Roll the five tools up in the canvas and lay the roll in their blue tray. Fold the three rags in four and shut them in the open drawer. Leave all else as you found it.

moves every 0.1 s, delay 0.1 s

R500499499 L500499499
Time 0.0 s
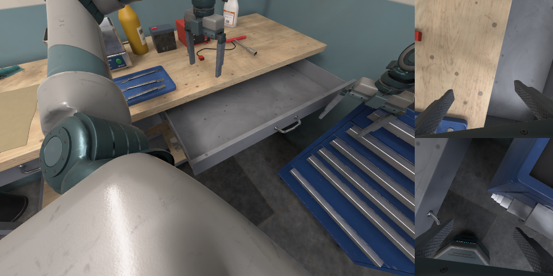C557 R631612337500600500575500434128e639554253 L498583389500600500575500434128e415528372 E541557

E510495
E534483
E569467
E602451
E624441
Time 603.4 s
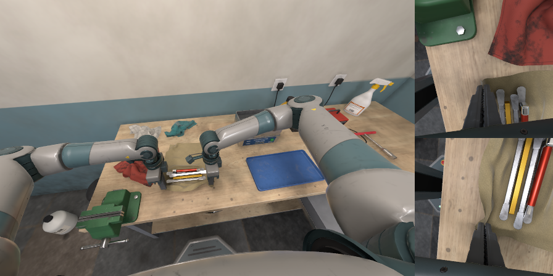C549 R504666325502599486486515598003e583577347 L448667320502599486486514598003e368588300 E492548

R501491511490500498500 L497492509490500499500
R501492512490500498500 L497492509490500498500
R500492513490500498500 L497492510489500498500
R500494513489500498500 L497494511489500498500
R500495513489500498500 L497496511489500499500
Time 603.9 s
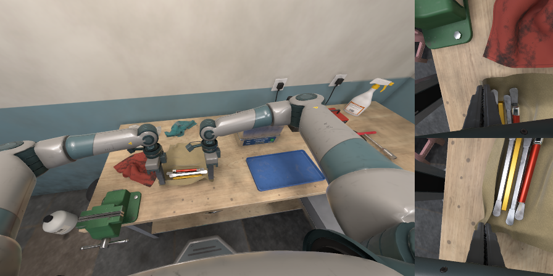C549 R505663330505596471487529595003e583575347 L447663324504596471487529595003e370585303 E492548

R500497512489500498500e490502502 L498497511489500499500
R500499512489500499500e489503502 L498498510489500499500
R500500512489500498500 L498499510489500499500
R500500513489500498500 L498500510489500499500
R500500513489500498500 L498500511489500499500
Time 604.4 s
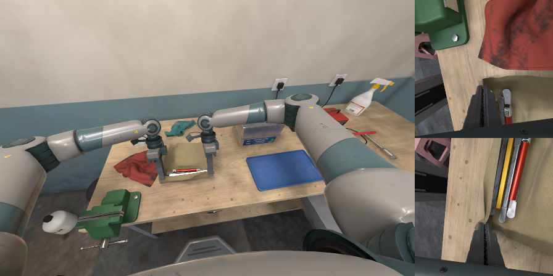C549 R504662335506589456487545589003e580576348 L446662329506590456487544589003e374585307 E492548

R501500513489500498500 L498500511489500498500
R500501512489500498500 L498500511489500498500
R500501512489499498500 L498500511488500498500
R499502512488499498500 L498501511488500499500
R499502513488500498500 L498501511488500499500
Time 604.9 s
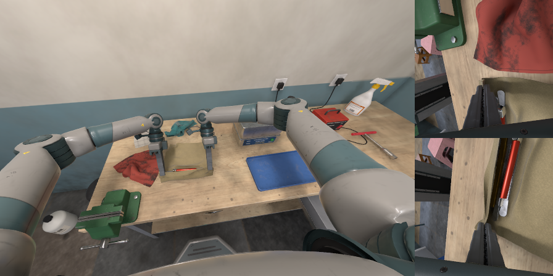C549 R504662341508581442489559580003e573580348 L445663334509581442489559580003e381588311 E492548

R499504514488500498500 L498503512488500499500e532505518
R499505514488500498500 L498504513488500499500e536503520
R499506514488499498500 L498505513488501499500e540501521
R500506514489499497500 L498505512489501499500e541503519
R500506511490499498500 L498504510490501499500e539504516
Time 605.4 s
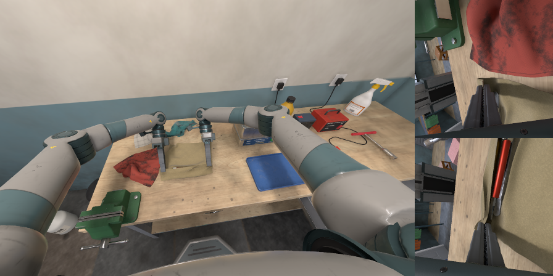C549 R503664347510568428490573568003e560586347 L444665339511568428490573568003e393590318 E492548

R500504509493499498500 L499503508492500499500e535504513
R500502504496500499500
R501500501498500499500 L500500501
hold
hold
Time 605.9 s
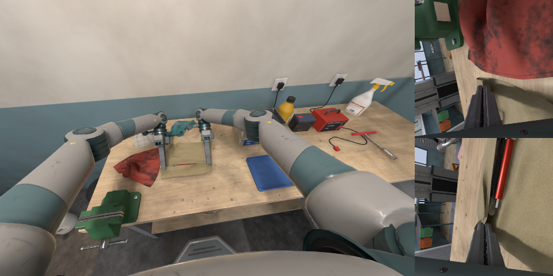C549 R502666350511562422491579561003e548591345 L444666342512561422491579561003e404591322 E492548

hold
hold
R501500500 L500501501
R500502501 L501502502e513499505
R499503503 L501504503e517499507
R498504503 L502504504e518498507
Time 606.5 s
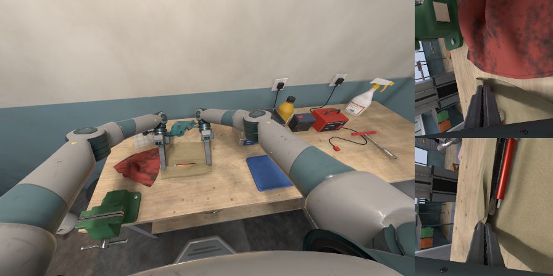C549 R502666351511561422492579561003e547591345 L444667342512562422491579561003e405591323 E492548

R499504503 L502504504
R499503502500499500510 L502502503500500500507
R500501500500499500507
R500498497500499500506 L501498498500500500513
R501495495501500500500 L501496496
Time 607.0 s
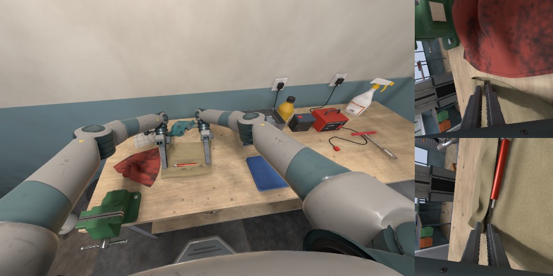C549 R501668353511561422491579560011e542592343 L444668344512561422491579561009e409590324 E492548

R502494494501500500509 L501495494501500501509
R502493493 L501493494
R502494493500500500509 L501494493501500500509
R501493494 L501493494
R501495496 L501496495
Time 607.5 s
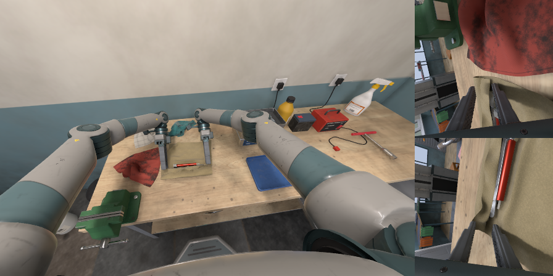C549 R501666351512562422491579561036e546591345 L444666343511562422491579561036e406588324 E492548

R500496498 L500496498
R500497501 L500497501
R500498504 L500498505
R499499508501500501503 L500499508501500500503
R499499511502500501500 L499499511
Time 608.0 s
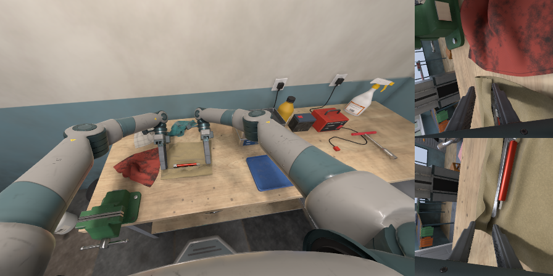C549 R501665351512561422491579561036e547590345 L444665343512562422491578561036e405588324 E492548

R499499513 L498499513502501501500
R499499514503500500500 L498499515502500501500
R498499514503500500503 L498499515503500501503
R499496515505500500500 L497496515505500501500
R499493516507500501500 L498493516507501501500
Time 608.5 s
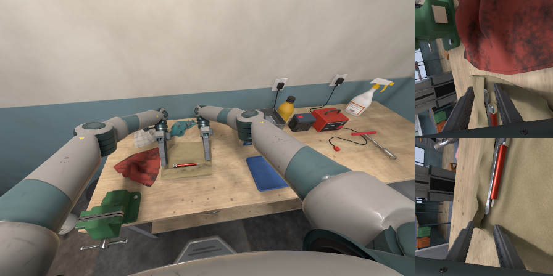C549 R501665357511564424491577563042e540590344 L443665349511564424490577563042e411588325 E492548

R499488518511500501500 L497488518511500502500
R500483519514500502503e521473512 L498483520514500502503
R500479521518500503500 L497479521518500503500
R500476522519500503500 L497476522519500503500
R499476521519500503500 L497476521520500502500
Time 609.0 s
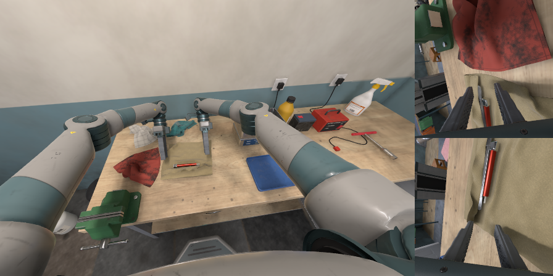C549 R500661365510575434490566574045e545582347 L442661357509575434489566574045e406580326 E492548

R499476520518500503503 L498476520519500502503
R499480516516500503500 L498479517516500502500
R499483513513500503500 L499483513512500501500
R500490507508501502500 L500490507508500501500
L500495503
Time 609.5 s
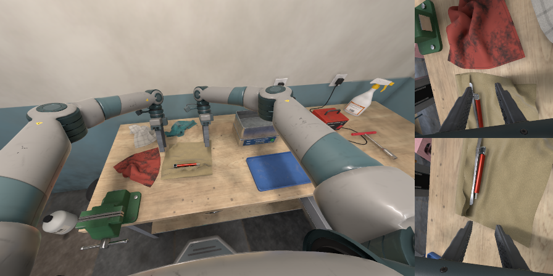C549 R499652374507589455487545588048e558570350 L441652366506589455487545588048e396569324 E492548

R501498500
hold
hold
hold
R497499490502500500493 L501500491502500500493
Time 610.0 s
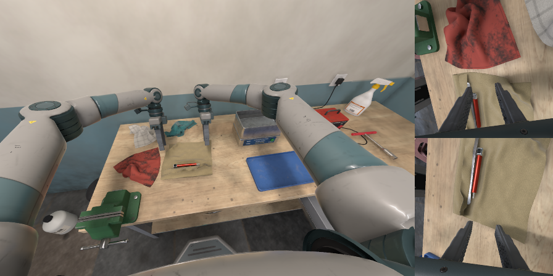C549 R499651375506591458487542590048e560568350 L441651367506591459487542590048e394567324 E492548

R494500482504500501485 L501501483504500500485
R489501472506499501500e512494500 L500503474506500501500
R487501467508500501493 L500503469507500501493
R485501463509500501500 L500504465508500501500e472493484
R485501461509500502493 L501504463509499501493e471495482
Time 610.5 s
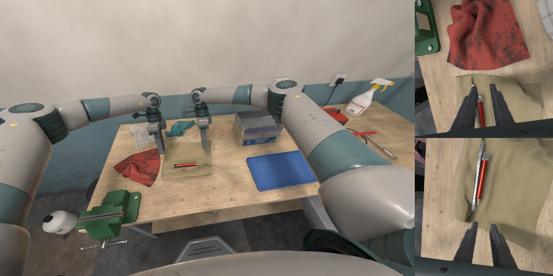C549 R495651367506594465487535593026e564566351 L441652359505594465487535593026e386566320 E492548

R486502460509500502500 L502506462510499501500e471494481
R486503460509500502494 L502507462510500501494e475500482
R487504461509500502500 L503508464509500501500e479501484
R488506463509500502496 L504509466509500501496
R490512463509500502500 L505514465509500501500
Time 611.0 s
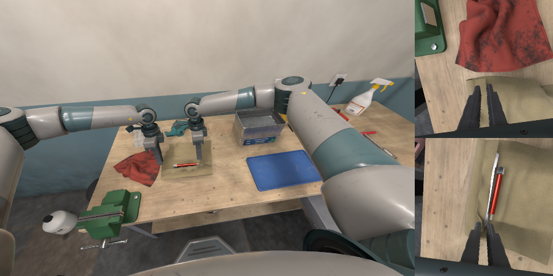C549 R489653351503598479486522597008e568563351 L441655344503598479486521597008e374564312 E492548

R492517464510500502500 L506517466510500501500
R494522469508500501500 L505522471508500501500
R496525476506500501500 L504525478506500501500
R498528487 L503528488
R500529494502500501503e494517498 L502529494502500500503
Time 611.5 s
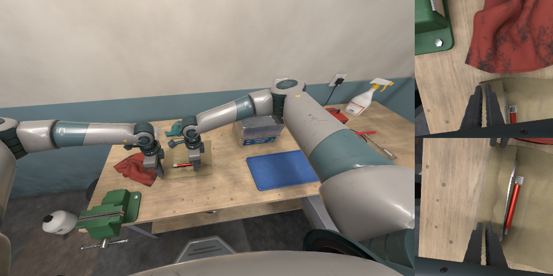C549 R486660339502599490486510598008e566566351 L443662333501600490486510598008e369568307 E492548

R501522498501500500503 L501521497501500500503
R501511499500500500496 L501511499500500500496
R501503499500500500500
R501500498 L501499499500500500497
L501499499
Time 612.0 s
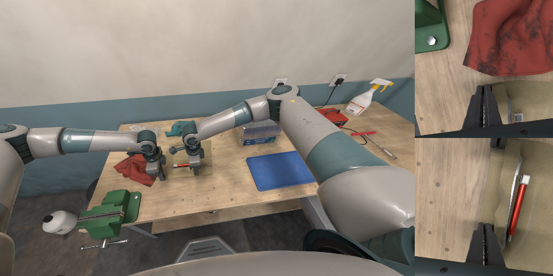C549 R486668338502600491486509599004e564570351 L443671332501600491486509599000e370573307 E492548

L501499499500500500507
hold
L501499499500500500497
hold
L501499499500500500505
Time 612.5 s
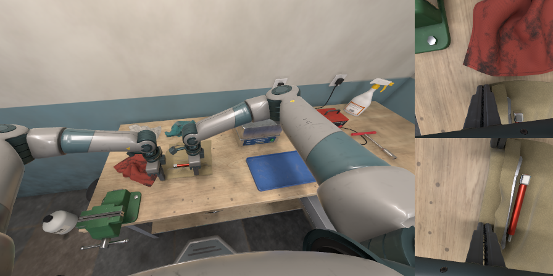C549 R486668338502600491486509599004e564570351 L443671332501600491486509599000e370573307 E492548

hold
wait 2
L500499500
R500500501 L500499502
R500500504 L500499504
R500499506 L500499506
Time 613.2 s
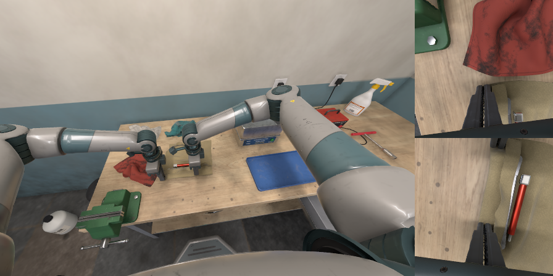C549 R486668338502600491486509599004e564570351 L443671332501600491486509599003e369573307 E492548

R500499506 L500499507
R500499506 L500499507
R500498506 L500499506
R500498506 L500498506
R500498507 L500498506
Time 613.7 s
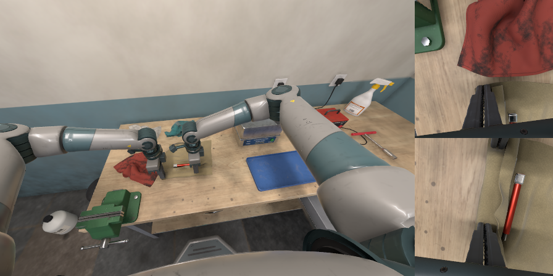C549 R486668341502600491486509599004e564570350 L443671335501600491486509599003e370573307 E492548

R499498507 L500499506
R499498507 L499499507
R499498506 L499499507
R500498506 L499499507
R500498506 L500499506
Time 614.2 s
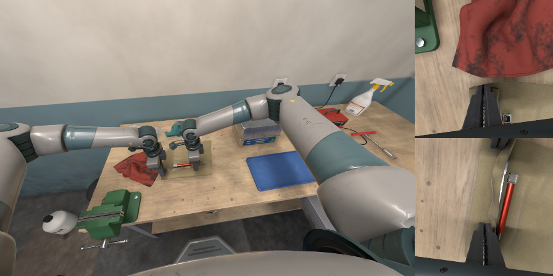C549 R485667344502600491486509599004e563570351 L442671338501600491486509599003e371572308 E492548

R500499507 L500499506
R500499507 L500499506
R500499506 L500499506e504497504
R500499506 L500499506
R500499506 L500499507
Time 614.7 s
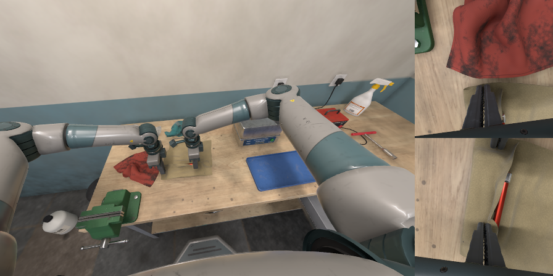C549 R485667347502600491486509599004e563570351 L442671341501600491486509599003e372572309 E492548

R500499507 L500499507
R499499507 L500499507
R499499507 L500499506
R500500506 L499499506
R500500506 L499499506
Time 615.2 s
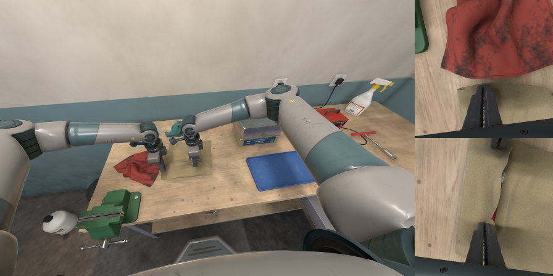C549 R484667350502600491486509599003e563570351 L441671344501600491486509599003e373571310 E492548

R500500506 L500499506
R500499506 L500499506
R500499507 L500499507
R500499506 L499499507
R500499506 L500499507
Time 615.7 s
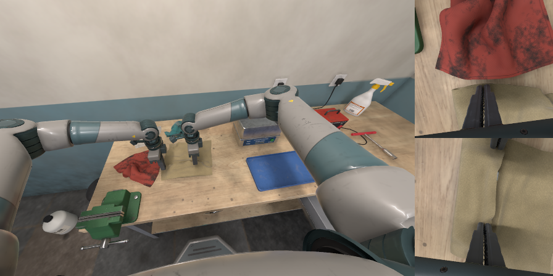C549 R484667353502600491486509599004e562570350 L441671347501600491486509599003e374571310 E492548

R500499506 L500499506
R500499507 L500499506
R500499507 L500499506
R500499507 L500499506
R500499507 L500499507
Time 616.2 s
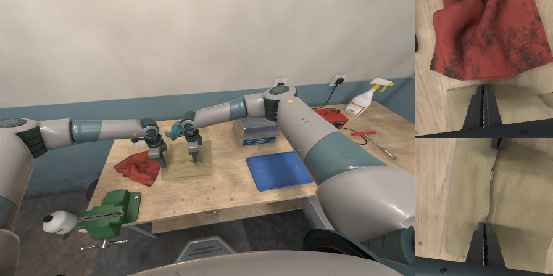C549 R483667356502600491486509599004e561570350 L440671350501600491486509599003e375572311 E492548

R499499506 L500499507
R499499506 L500498507
R499499505e497499500 L500498505
R500499504e498499500
Re498500500 L500499501
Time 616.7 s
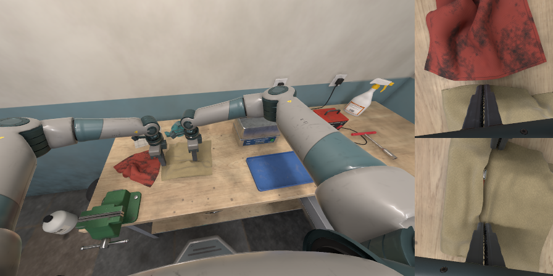C549 R483667359502600491486509599004e561570350 L440671353501600491486509599003e376572312 E492548

hold
hold
hold
hold
R500496497500500500513 L501494502501500500506
R499491495501500500526 L501488504502500500512
